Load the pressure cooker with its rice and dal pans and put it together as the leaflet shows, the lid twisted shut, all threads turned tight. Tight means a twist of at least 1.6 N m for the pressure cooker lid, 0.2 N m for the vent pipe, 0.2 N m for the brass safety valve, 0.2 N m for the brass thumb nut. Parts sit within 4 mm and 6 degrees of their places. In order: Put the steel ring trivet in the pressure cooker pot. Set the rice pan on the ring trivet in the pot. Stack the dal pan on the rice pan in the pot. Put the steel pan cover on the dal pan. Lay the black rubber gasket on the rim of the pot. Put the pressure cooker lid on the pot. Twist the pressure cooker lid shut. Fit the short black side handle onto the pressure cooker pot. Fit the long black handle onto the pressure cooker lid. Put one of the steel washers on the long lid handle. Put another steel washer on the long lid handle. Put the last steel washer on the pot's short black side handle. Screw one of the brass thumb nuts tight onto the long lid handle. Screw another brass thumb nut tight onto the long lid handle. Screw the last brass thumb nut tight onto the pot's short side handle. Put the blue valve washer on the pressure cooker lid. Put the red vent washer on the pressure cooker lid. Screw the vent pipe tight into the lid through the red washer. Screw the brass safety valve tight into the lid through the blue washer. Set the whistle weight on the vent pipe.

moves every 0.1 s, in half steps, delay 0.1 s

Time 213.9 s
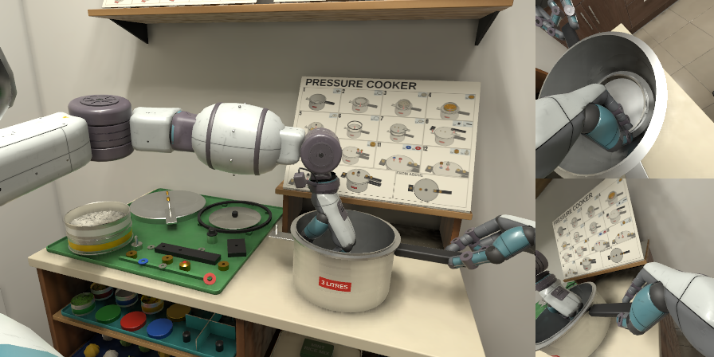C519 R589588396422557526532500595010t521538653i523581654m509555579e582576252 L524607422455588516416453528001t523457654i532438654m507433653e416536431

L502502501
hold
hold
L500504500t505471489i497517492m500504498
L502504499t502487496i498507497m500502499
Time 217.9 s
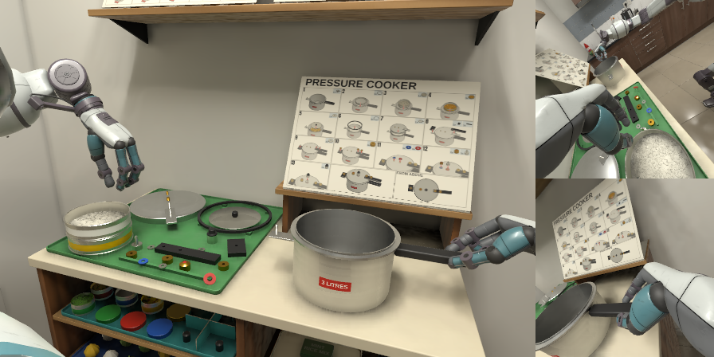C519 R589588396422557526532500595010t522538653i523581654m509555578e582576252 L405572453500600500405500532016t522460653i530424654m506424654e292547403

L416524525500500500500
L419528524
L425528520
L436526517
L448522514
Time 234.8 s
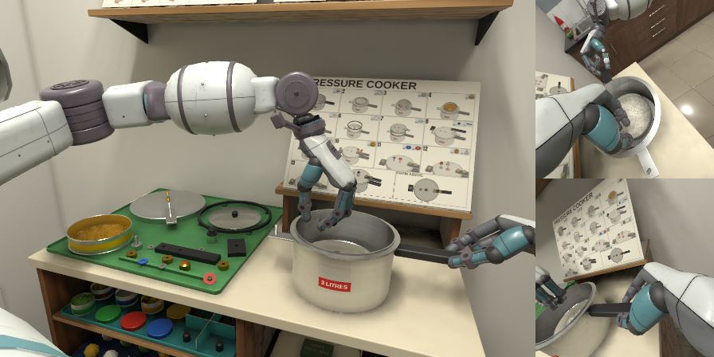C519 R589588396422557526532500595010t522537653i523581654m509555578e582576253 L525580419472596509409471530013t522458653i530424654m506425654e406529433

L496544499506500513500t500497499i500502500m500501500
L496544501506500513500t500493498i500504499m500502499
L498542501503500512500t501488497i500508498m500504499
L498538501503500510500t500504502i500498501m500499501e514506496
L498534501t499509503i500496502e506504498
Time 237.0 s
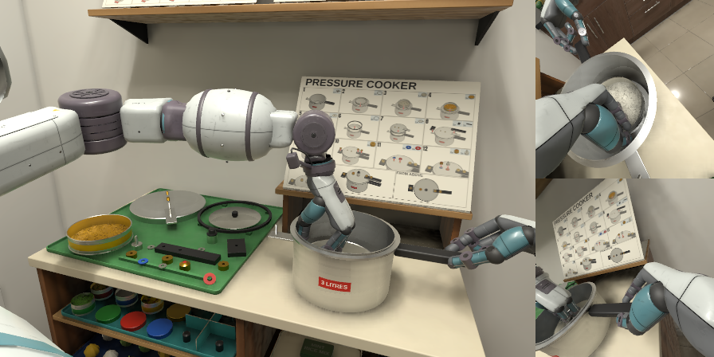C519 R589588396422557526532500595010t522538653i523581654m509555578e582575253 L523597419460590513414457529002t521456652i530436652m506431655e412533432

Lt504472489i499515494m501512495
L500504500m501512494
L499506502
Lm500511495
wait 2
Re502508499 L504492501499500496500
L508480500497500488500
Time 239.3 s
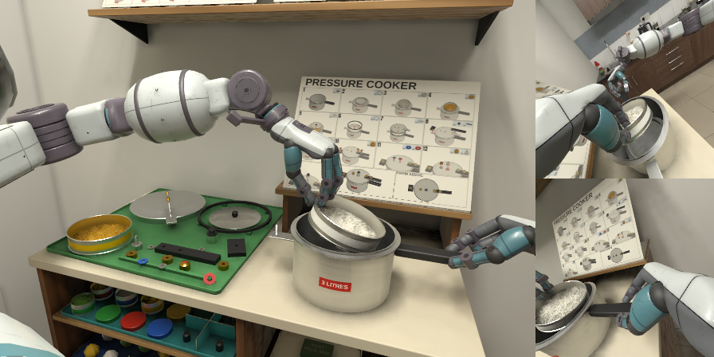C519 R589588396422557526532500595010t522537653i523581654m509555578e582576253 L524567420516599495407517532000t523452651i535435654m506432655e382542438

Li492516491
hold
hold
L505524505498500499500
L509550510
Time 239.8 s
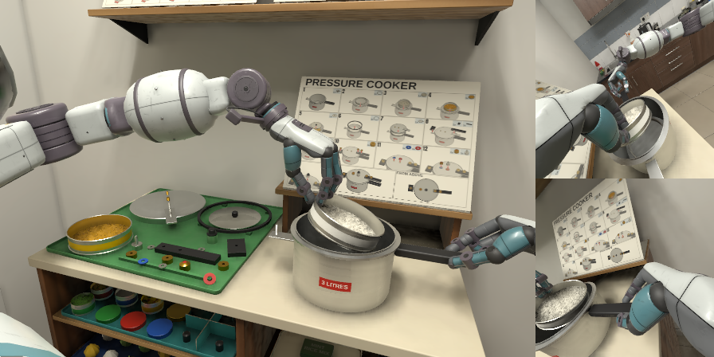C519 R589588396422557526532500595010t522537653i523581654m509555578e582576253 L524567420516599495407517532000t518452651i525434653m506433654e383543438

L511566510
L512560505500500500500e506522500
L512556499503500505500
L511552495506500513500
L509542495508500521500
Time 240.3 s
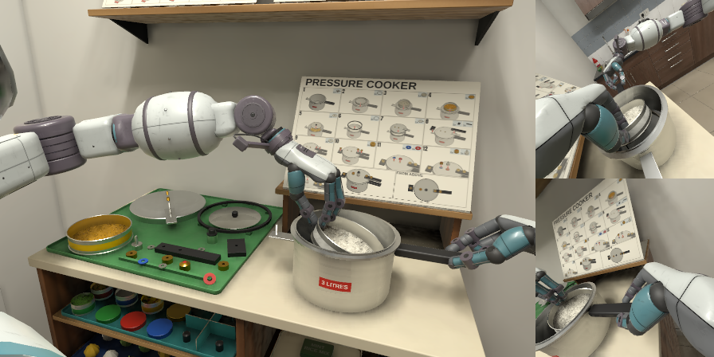C519 R589588396422557526532500595010t522537653i523581654m509555578e582576253 L527583422513599495406513532000t518452651i525434653m506433654e386548438

L506530498510500528500t508477491i504520491m500509495
L504522499513500534500
L502520499514500536500e567452486
L500520500514500538500
L499522498514500536500i503517492m501507497
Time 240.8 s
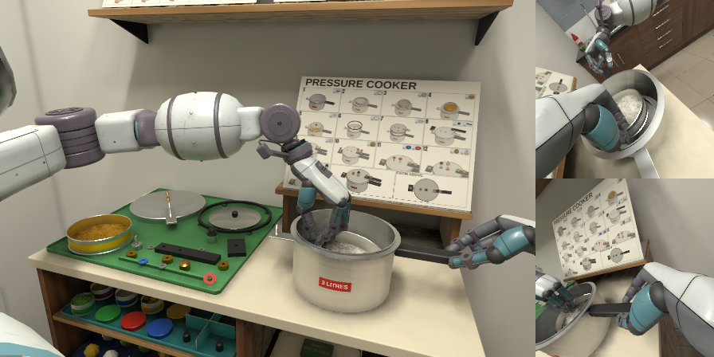C519 R589588396422557526532500595010t522537653i523581654m509555578e582576253 L527591422488599503406488532000t519453652i525436652m505434653e398542436

L498526499513500534500
L496530499512500528500
L494524502508500521500
L494520502506500513500t507473489
L495512503
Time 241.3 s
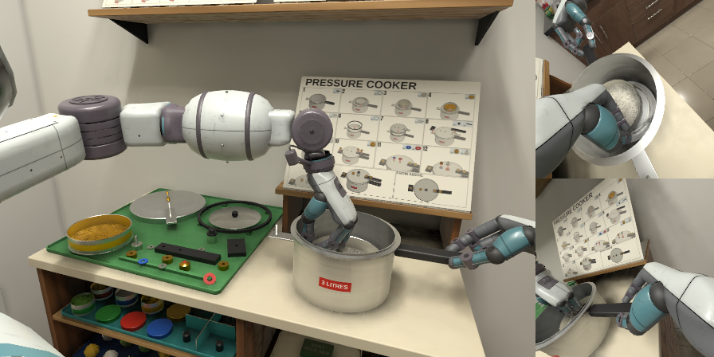C519 R589588396422557526532500595010t522537653i523581654m509555578e582576253 L525597422462592512413461530000t520456653i526437652m506434653e412536432

hold
Lt506471488m500506498
hold
L499504502
L502492501497498495500e492494502
L506478500494500485500
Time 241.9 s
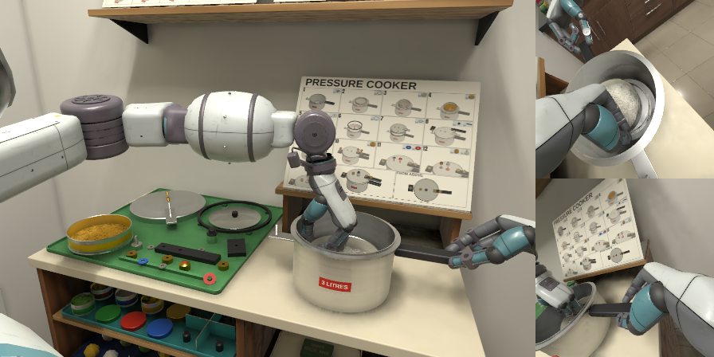C519 R589588396422557526532500595010t522537653i523581654m509555578e582576253 L525597422463592512413461530000t520456653i526437652m506434654e412536432

L504466501491500473500
L502466499487500466500
L500470500486498462500t505473489i503517492
L500474500486500462500e430534517
L498476501486500462500
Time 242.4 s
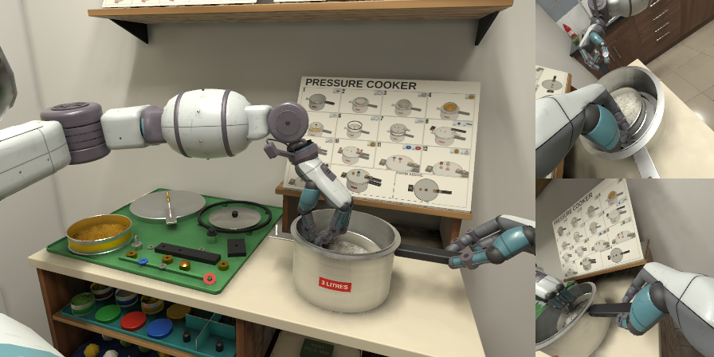C519 R589588396422557526532500595010t522537653i523581654m509555578e582576253 L527591422488599504406487531000t520453652i527436652m506435654e400540436

L498474499486500462500
L492470494487500468500
L488466493491500475500t504476490
L492474494
L497490497
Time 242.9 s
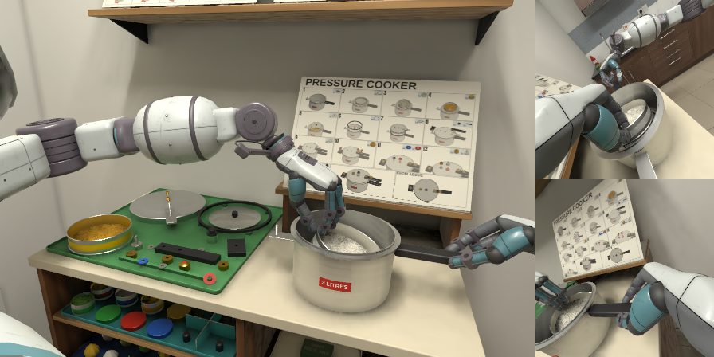C519 R589588396422557526532500595010t522537653i523581654m509555578e582576252 L526583421514599495406515531000t520452651i528434653m505433655e385549438

L501498498498500499500
Lt504478491i501521490m501509495
L500500500500500500500
L502514499502500508500
L505528497507500517500i498519491e532482498
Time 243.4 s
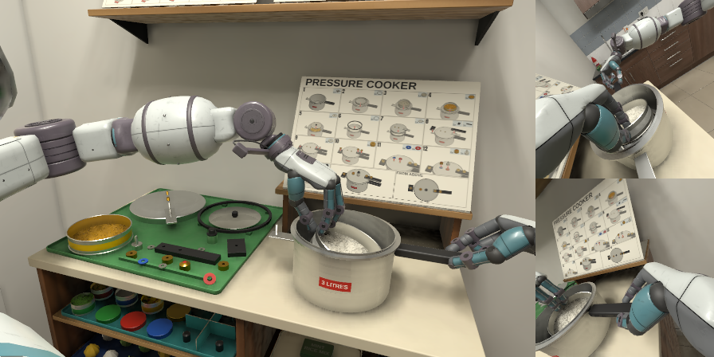C519 R589588396422557526532500595010t522537653i523581654m509555578e582576253 L526584420512599495406513531000t521452651i531435654m506432655e385549438

L507530496509500525500e544468494
L506524498512500530500t504477491i501520490e556458491
L504522501513500534500e565460489
L502524499514502536500m500506496e567464486
L502526499511500534500e568466484
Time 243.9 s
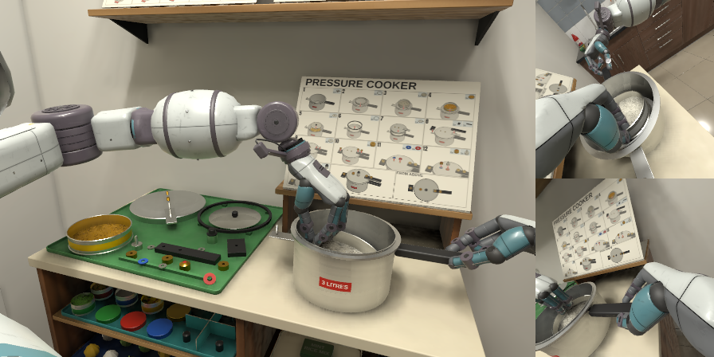C519 R589588396422557526532500595010t521537653i523581654m509555578e582576253 L526590420485599504406485532000t520454652i527437652m506435653e399540436

L502528499511500534500t505474490m500504498e568472482
L502532499512500530500e559478482
L502530499511500524500
L500526500507500517500t505472489i502515493
L496524501503500512500
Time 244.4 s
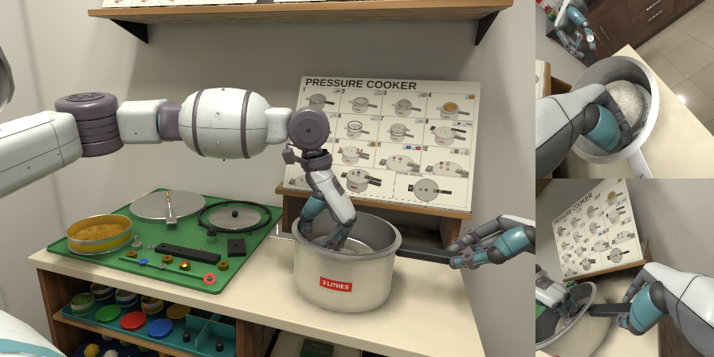C519 R589588396422557526532500595010t521537653i523581654m509555578e582576253 L524597420463592512413461530000t521457653i529440651m505434653e411535432

L496514501t503471488i500512494
L498508501501500504500i497509496
hold
L498508501t502470488i498511495
hold
L501508498
L505508495
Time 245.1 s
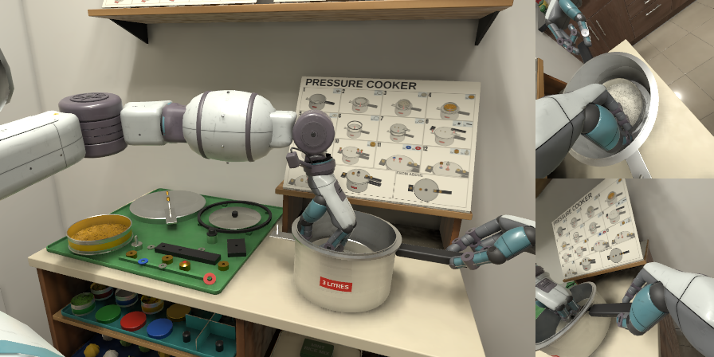C519 R589588396422557526533500595010t521537653i523581654m509555578e582576253 L524597420461591513414459529000t521456653i530439652m505433654e412535432

L507508496
L508508498
L506508500
L505508503
L503508503
L501508502
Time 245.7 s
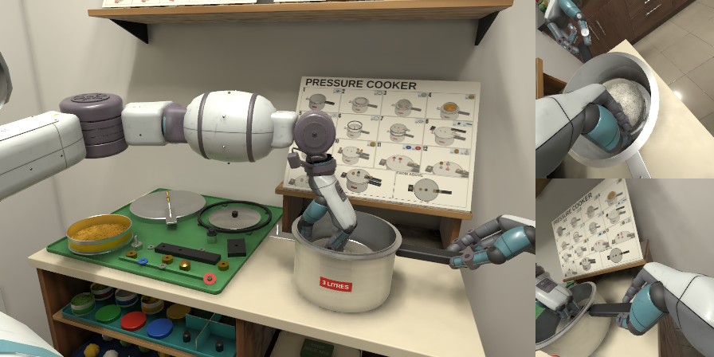C519 R589588396422557526533500595010t521537653i523581654m509555578e582576253 L524598420461591513414459529000t521457653i530440651m505434654e413535432

L502508499
L504508499t503469487
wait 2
L504508499501500502500t501484495i499505498m500502499
Lt500500501i500501500m500500501
L504506499t500501500i500499500m500499500
L504502499m500498500
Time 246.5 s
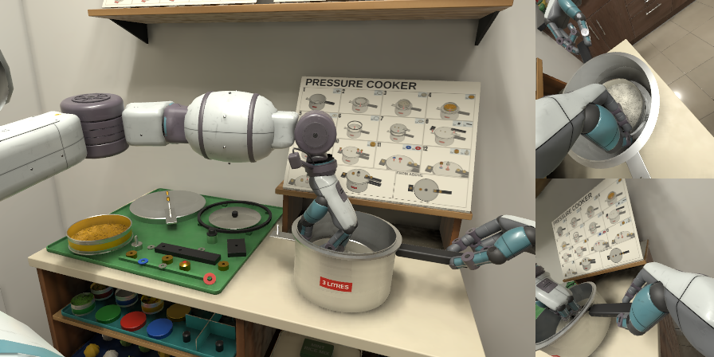C519 R589588396422557526533500595010t521537653i523581654m509555578e582576252 L525598420460591513414458529004t521461654i530440652m505434654e413535432

Lt500498499i500498500m500498500
L502492499t500498499i500498500m500498500
L502472499498500494500t500501499i501494501m500495500
L502450499496500486500i500490502m500492500e477486506
L500438500491500475500t501501499i500489502e454488512
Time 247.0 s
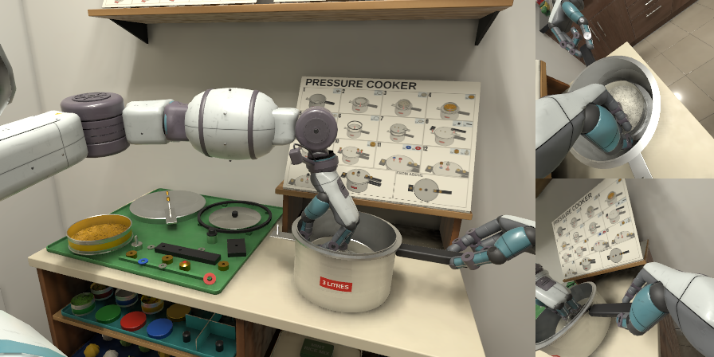C519 R589588396422557526532500595010t522537653i523581654m509555578e582576252 L526593420464593512412462530012t521463653i530433653m505428654e411534432

L496434501488500470500t501499500i500492502e440498516
L495416505487500466500t500498500i500495501e434498516
L491410505487500468500e442502514
L491414505491500473500e449496510
L493432504493500481500
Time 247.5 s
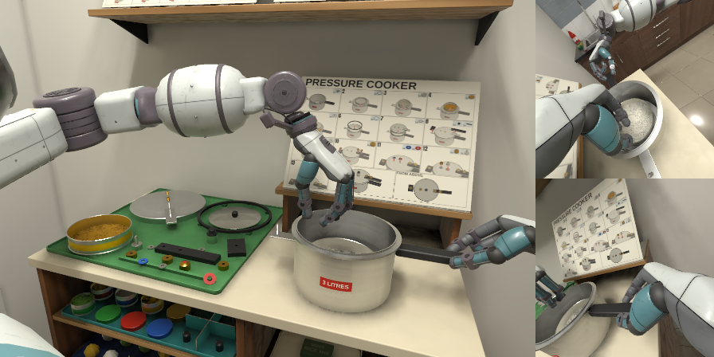C519 R589588396422557526532500595010t521537653i523581654m509555578e582576253 L525572420490599503406490532017t521461653i530424654m505424654e397533435

L497462503495500489500
L498488501
hold
hold
L464502512t500502500i500497500m500497500
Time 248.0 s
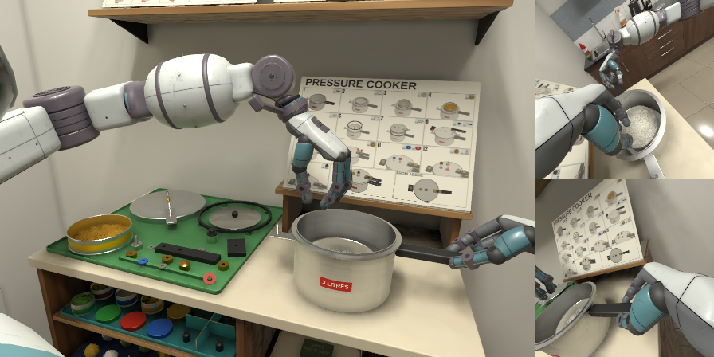C519 R589588396422557526532500595010t522537653i523581654m509555578e582576253 L525567420495600501405495532016t521461653i530424654m505424654e394533436

L427504522t500503500i500496500m500496500e428506509
L397506532e401514510
L388506532499500498500e392518506
L387510532e388518501
L386510531498500501500e387518495
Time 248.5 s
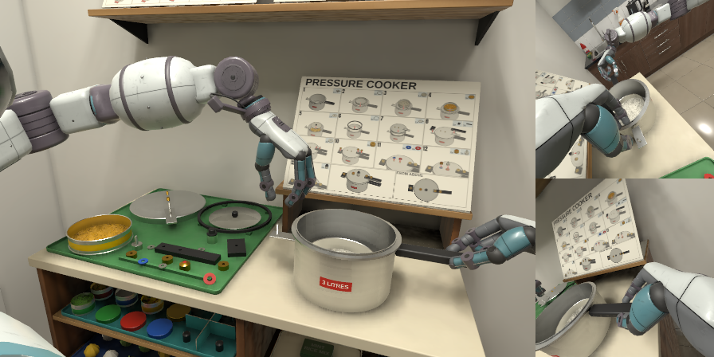C519 R589588396422557526532500595010t522537653i523581654m509555578e582576253 L501569427497600502405496532023t521464653i530420654m505420654e370536437

L385508533498500501500e392518490
L385508533e390516484
L385508533498500501500e393518479
L385508533498500501500e396518474
L385508533e399516469
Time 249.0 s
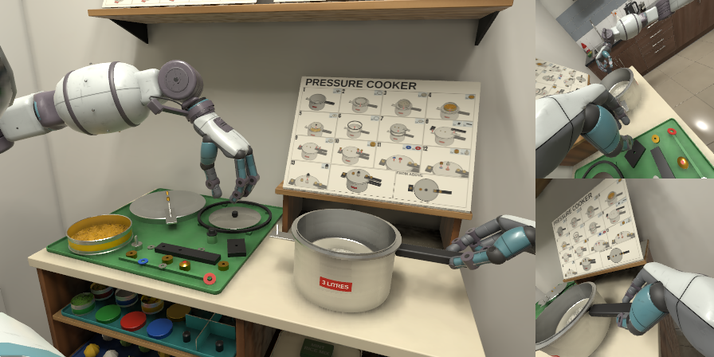C519 R589588396422557526532500595010t522537653i523581654m509555578e582576252 L475571434498600501405497532023t521464653i530420654m505420654e347540434

L387508532498500501500e404514466
L387510532e405516461
L385508533498500501500e410516458
L385506535e411510453
L385510535498500501500
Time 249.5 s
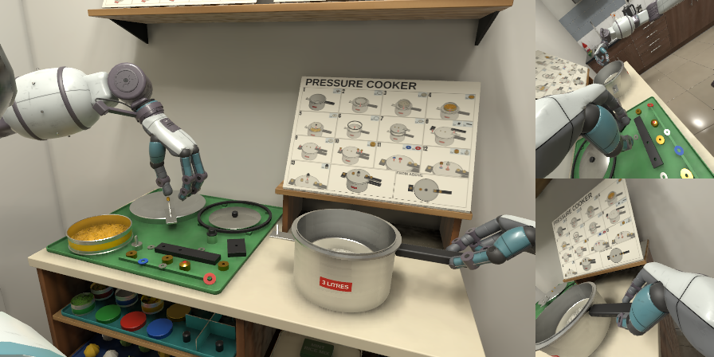C519 R589588396422557526532500595010t522537653i523581654m509555578e582576252 L442573443499600501405499532023t521464653i530420654m505420654e316545422

L385510533498500501500
L387508532
L387508532498500501500
L389512534
L393520533500500500500
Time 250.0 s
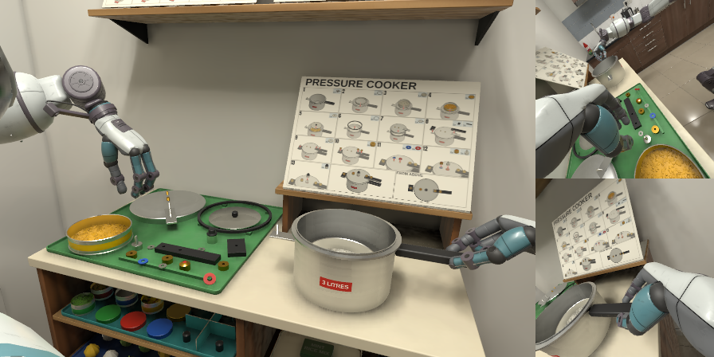C519 R589588396422557526532500595010t522537653i523581654m509555578e582576252 L415575450500600500405500532023t521464653i530420654m505420654e300548411

L400526529
L410532526
L417536524
L425542522
L429544519
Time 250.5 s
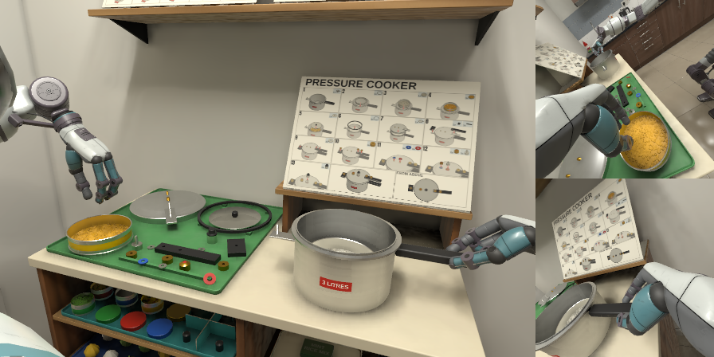C519 R589588396422557526532500595010t522537653i523581654m509555578e582576252 L389584457500600500405500532023t521464653i530420654m505420654e286549396

L438542517
L448536514498500501500
L469522508
hold
hold
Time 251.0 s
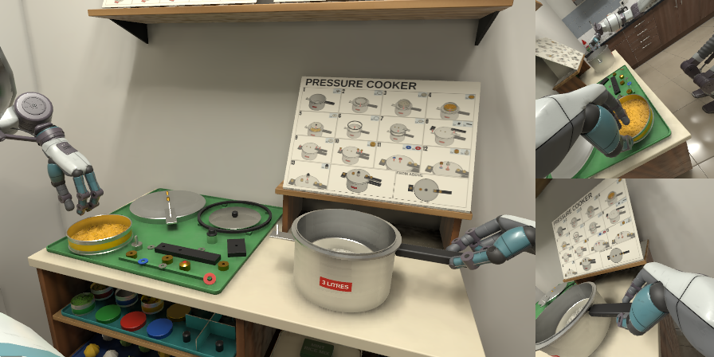C519 R589588396422557526532500595010t522537653i523581654m509555578e582576252 L379591460500600499405501532023t521464653i530420654m505420654e282550392

hold
L533492491502500501500t500497500i500502500m501503500
L568484482503500503500t501497500i500501500m501500500
L594476473502500506500t501489497i499506498m500503499
Re499500498 L602472471502500506500t500499500i500502500m500501500e545494550
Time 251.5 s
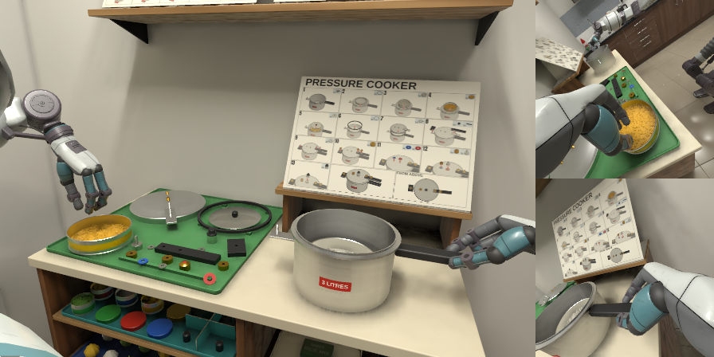C519 R589588396422557526532500595010t522537653i523581654m509555578e582576253 L390588457498600500405498532017t522459652i530423654m506422654e286550397

L608472469502500506500t500497500i500502500m500501500
L612470468503500505500t501491497i500506498m500503499
L613474466503500505500t500503501i500498501m500499501
L606474470503500505500t500499500i500501500m500501500
L606472470502500506500t499507503i500496502m500499501e576484558
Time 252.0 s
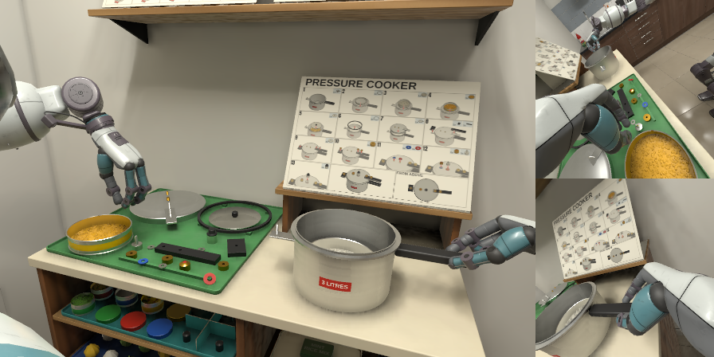C519 R589588396422557526532500595010t522537653i523581654m509555578e582576253 L416582450492600502406492532011t522456652i530425654m506423654e298549409

L608472469502500506500t500504501e581480557
L608472469503500503500e582478552
L606476470503500503500t500502500
L606474470503500505500
L608472469503500505500e599474544
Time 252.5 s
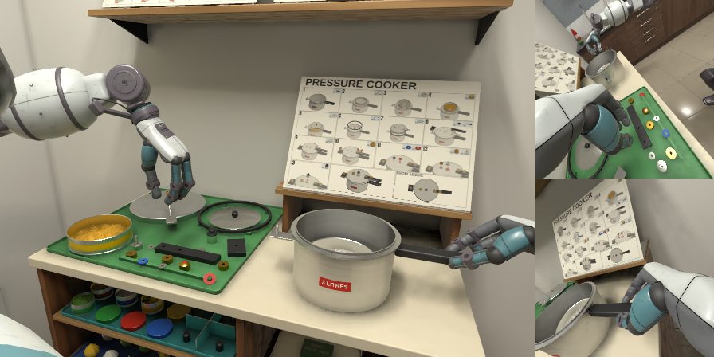C519 R589588396422557526532500595010t522537653i523581654m509555578e582576253 L446574442486599504406485532017t521461653i530423655m506423654e325543426

L608472469503500505500e602472539
L605472468503500503500e606470534
L606474470503500503500e609472529
L606476470503500503500e608472523
L600486471503500503500e600478517
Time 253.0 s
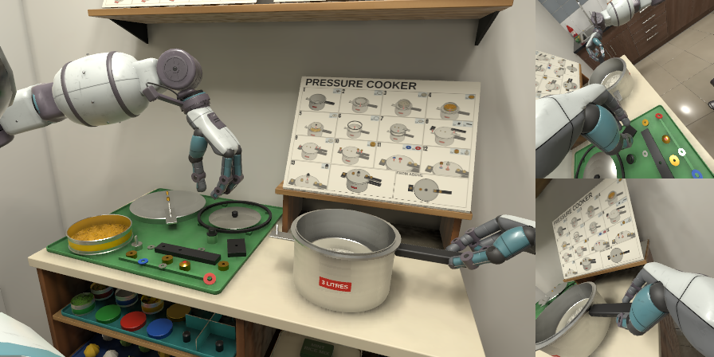C519 R589588396422557526532500595010t522537653i523581654m509555578e582576253 L474567434481598506407480531017t521461653i530423655m506423654e353535435

L590494474e590482511
L581502476e576486506
L573510478500500500500
L567514480
L565516480
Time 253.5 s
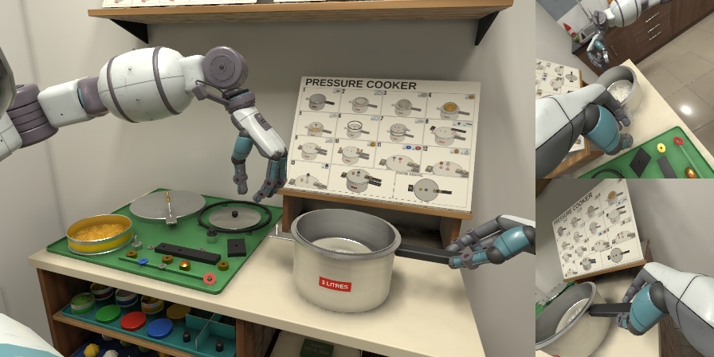C519 R589588396422557526532500595010t522537653i523581654m509555578e582576253 L495568428479598506408478531017t521461653i530423655m506423654e374533437

L564516483
L564518483e557496497
L563516481
L565514480
L565518480
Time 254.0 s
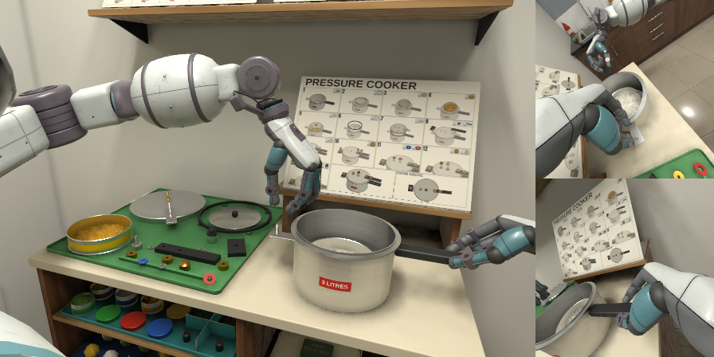C519 R589588396422557526532500595010t522537653i523581654m509555578e582576253 L510572424479598506408478531017t521461653i530423655m506423654e387532436

L564516483
L559514482e553496490
L552512484e545496490
L532508489
hold
